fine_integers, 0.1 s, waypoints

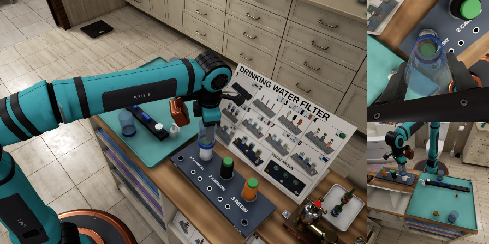R 550 -313 189, 0 0 -100, -76 -65 0, 55. Camera 48 -571 844, 55 38 -74, 54 -84 -3
55046,-31261,18861,-28477,13215,60,5527

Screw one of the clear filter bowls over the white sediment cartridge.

55136,-31298,12978,-28483,13371,22,4527
